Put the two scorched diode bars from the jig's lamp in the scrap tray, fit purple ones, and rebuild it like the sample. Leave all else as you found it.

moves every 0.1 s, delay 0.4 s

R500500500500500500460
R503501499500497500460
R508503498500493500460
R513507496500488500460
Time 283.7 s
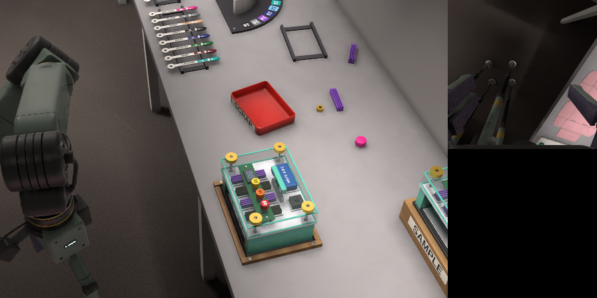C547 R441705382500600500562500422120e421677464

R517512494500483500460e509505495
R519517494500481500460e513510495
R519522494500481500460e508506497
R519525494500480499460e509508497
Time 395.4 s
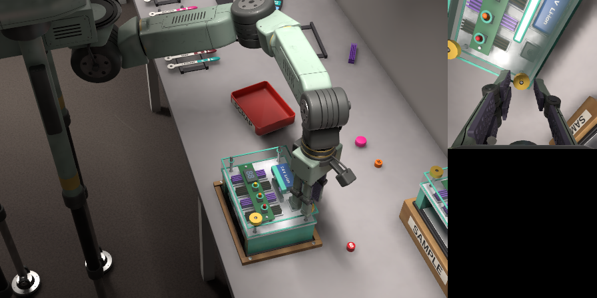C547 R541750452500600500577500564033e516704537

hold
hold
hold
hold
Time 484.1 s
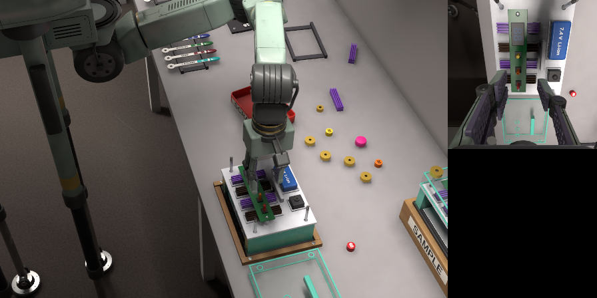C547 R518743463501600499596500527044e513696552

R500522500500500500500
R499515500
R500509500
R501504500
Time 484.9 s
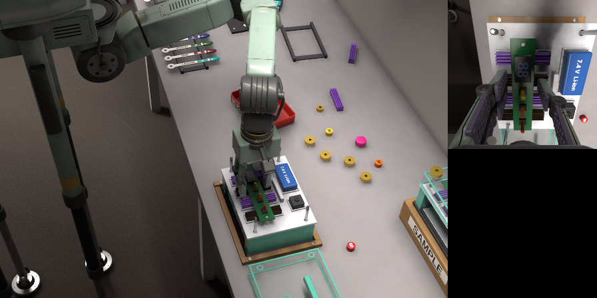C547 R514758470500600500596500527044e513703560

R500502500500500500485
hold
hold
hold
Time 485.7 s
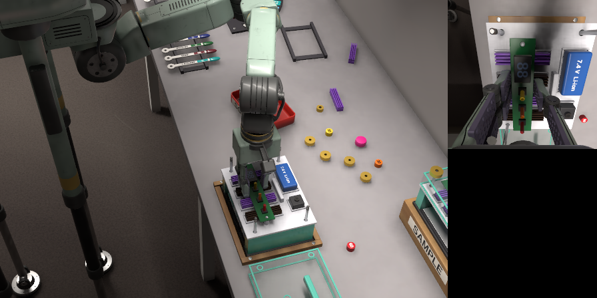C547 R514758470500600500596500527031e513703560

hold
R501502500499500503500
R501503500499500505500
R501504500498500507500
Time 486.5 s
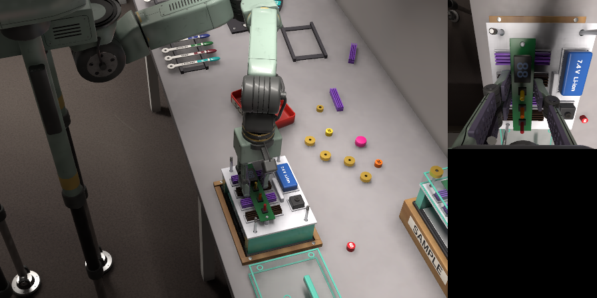C547 R515758470498600500596502527031e513703560

R499497500501500497500
R500497500501500497500
hold
hold
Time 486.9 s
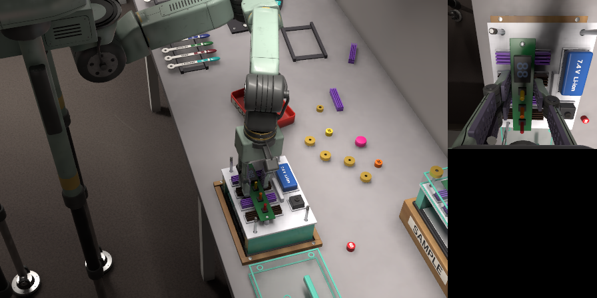C547 R515757470497600499596503527031e513704561

hold
hold
hold
hold
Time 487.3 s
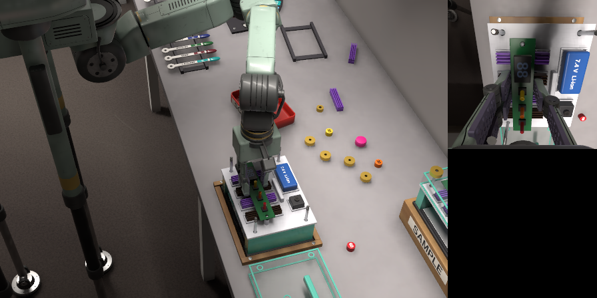C547 R514757470500600500596500527031e513702560

R500493500
R500485500e500498497
R500475500e498492498
R502470500
R510475502
R519485504
R533494507
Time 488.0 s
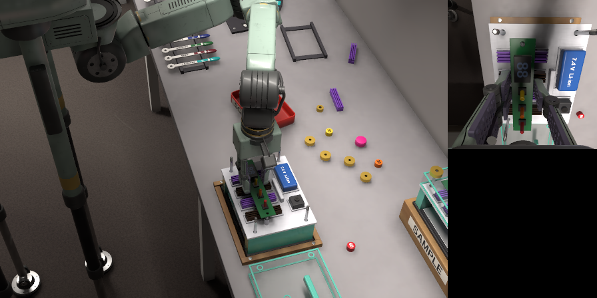C547 R515754470500600500596500527031e513701560

R544499509
R549501510
R551503510
R550511510
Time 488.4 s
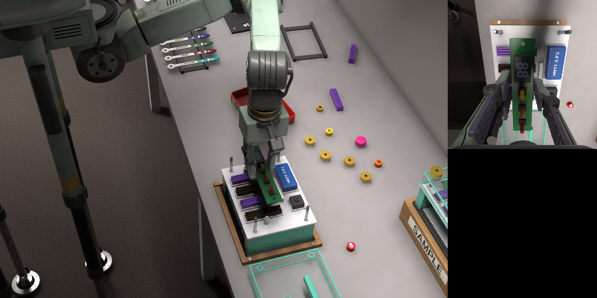C547 R519744471500600500596500527031e512697560

R548520510
R543529508
R538535507500499499500
R533540506
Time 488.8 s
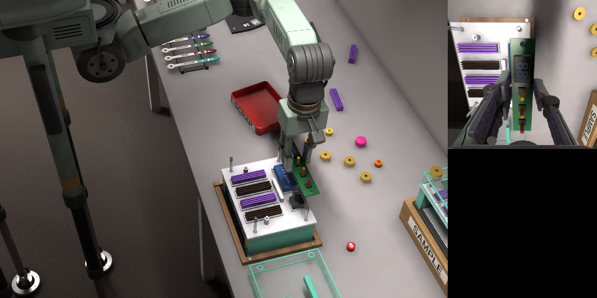C547 R539744475499600500596501527031e513700560

R528543505500500499500
R517541503
R507536501
R502529500
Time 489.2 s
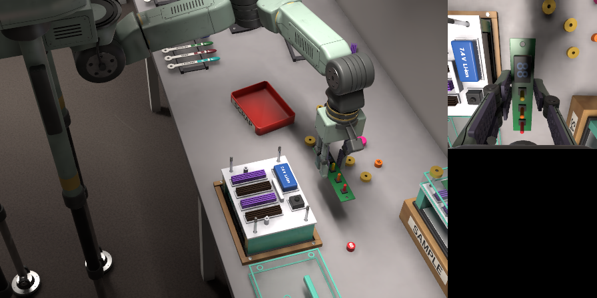C547 R557755479499600500596501528031e515706557

R500524500
R500516500
R500509499500500500515
R500504499
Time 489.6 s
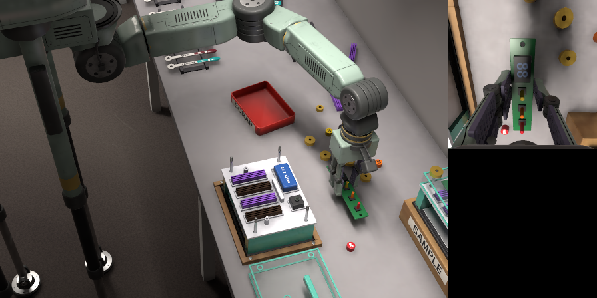C547 R566772480500600500596500528031e516715556

hold
hold
hold
hold
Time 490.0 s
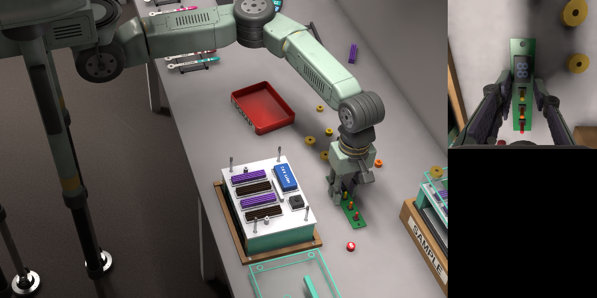C547 R566779481500600500596500528031e517718556

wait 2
R499493500
R499484500500500500490
R499469500500501500475
R498457500500503500500
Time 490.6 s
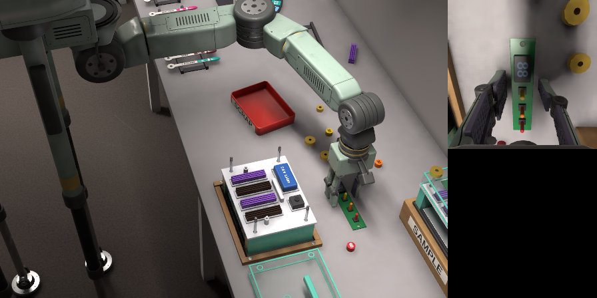C547 R566779480500600500596500528046e517718556

R491450498500508500500
R485449497500513500500
R481453496500516500500e496481501
R480459496500518500500
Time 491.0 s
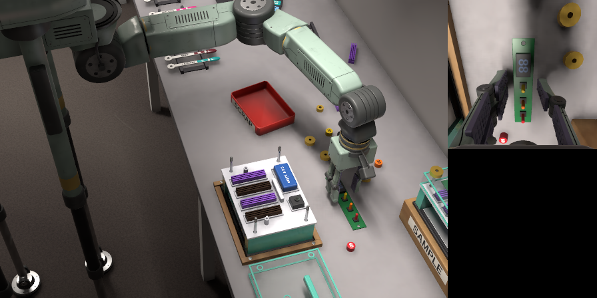C547 R565773480500600500596500527040e516715556

R480473496500519500500
R479485496500519501500
R479495496501518501500
R479499496501519500500
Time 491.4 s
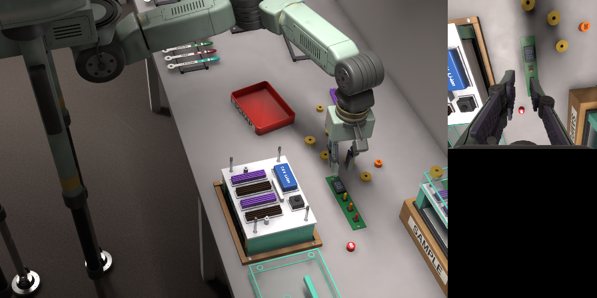C547 R560751479500600500599500510021e515705557

R479500496500519500500
R479500496500519501500e497494505
R479500496500518501500e496489504
R479500496500518501500e497493503
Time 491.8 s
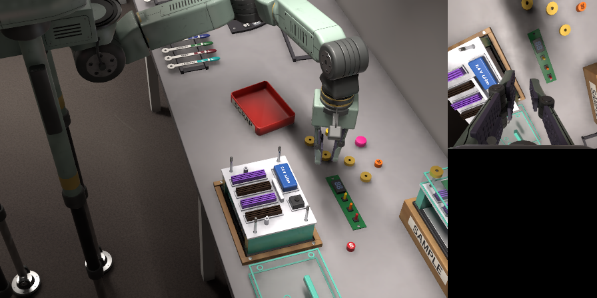C547 R551743478500600500598500483021e514702558

R479500496500518501500
R479500496500519500500
R479500496500519500500
R479500496500518500500
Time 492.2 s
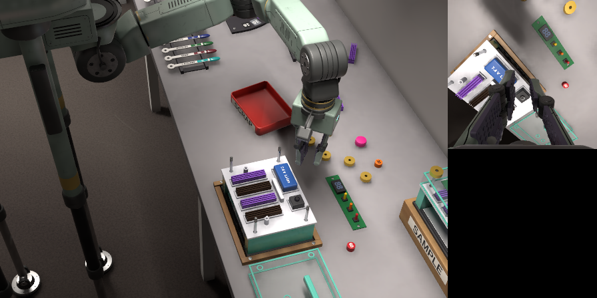C547 R542743476500600500590500456021e513700560

R478500496500519501500
R478500496500519501500
R479501496500518500500
R479500496500519500500
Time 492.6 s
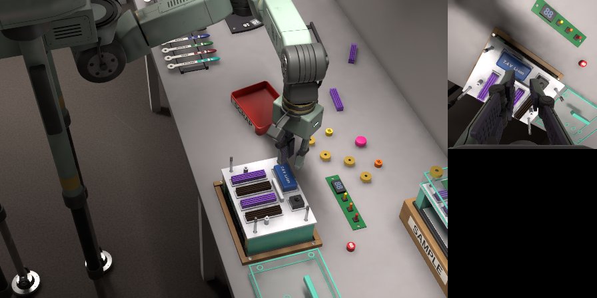C547 R533743474500600500574500433021e512700561

R479500496500519501500
R480503496500518501500e500497498
R486511497500513500500e498493500
R491519499500508500500e499498501
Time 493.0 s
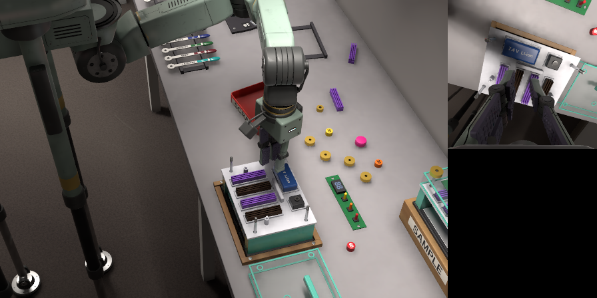C547 R523743472500600500553500415021e513701560

R496521500e501506502
R499517500
R500510500500500500500
hold
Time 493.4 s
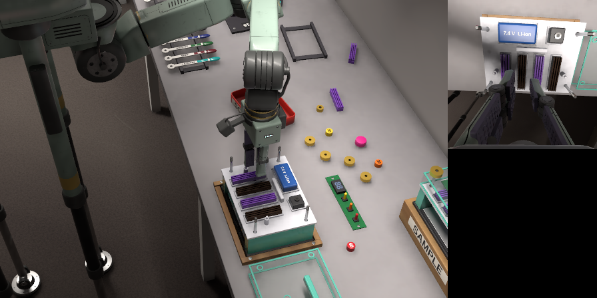C547 R515745471500600500529500404021e513700560

hold
hold
hold
hold
